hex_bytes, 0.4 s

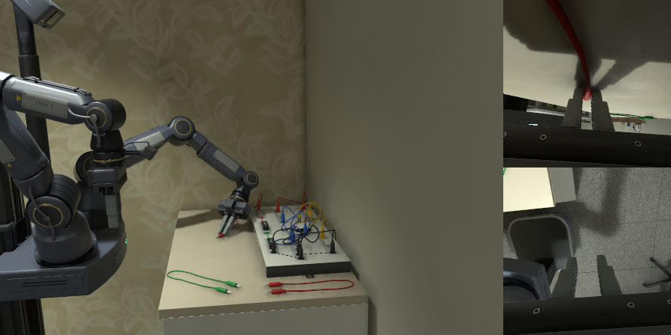R -304 306 993, 0 100 0, 8 0 -100, 25. L -118 555 1610, -40 65 -65, 85 0 -52, 11. Base. Camera 1371, -1 20 98, 100 3 0

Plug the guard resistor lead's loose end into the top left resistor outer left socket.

800800800800800800C6E5C885B56D8CEA1E8D1FFF800800800
